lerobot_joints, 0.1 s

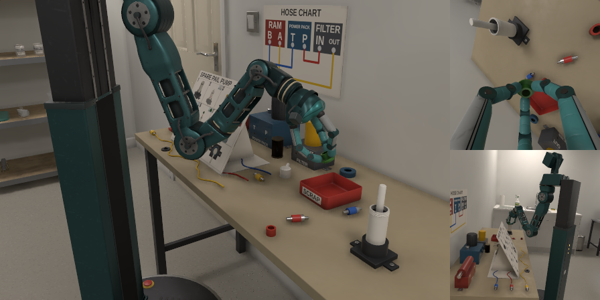R joints 8 12 130 -23 -79 -149, 524 -108 182, 47 -10 -88, -63 65 -41, 22, tips 0 -16 153, 19 11 153, -18 10 153. Torso joints 621. Base. Camera 418 -1008 527, -14 92 -36, 99 14 -2
{"j1.pos": 7.7, "j2.pos": 11.9, "j3.pos": 130.4, "j4.pos": -23.3, "j5.pos": -79.3, "j6.pos": -148.9, "grip.pos": 15, "thumb_x.pos": 0.0, "thumb_y.pos": -16.2, "thumb_z.pos": 152.7, "index_x.pos": 19.0, "index_y.pos": 10.9, "index_z.pos": 152.8, "middle_x.pos": -17.6, "middle_y.pos": 10.2, "middle_z.pos": 152.8, "t1.pos": 621.4, "forward.pos": 0.0, "left.pos": 0.0, "turn_left.pos": 0.0}

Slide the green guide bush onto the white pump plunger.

{"j1.pos": 13.3, "j2.pos": 26.0, "j3.pos": 117.3, "j4.pos": -18.6, "j5.pos": -87.3, "j6.pos": -154.3, "grip.pos": 5, "thumb_x.pos": 0.0, "thumb_y.pos": -6.2, "thumb_z.pos": 148.1, "index_x.pos": 6.9, "index_y.pos": 3.9, "index_z.pos": 146.6, "middle_x.pos": -5.6, "middle_y.pos": 3.2, "middle_z.pos": 146.3, "t1.pos": 621.5, "forward.pos": 0.0, "left.pos": 0.0, "turn_left.pos": 0.0}
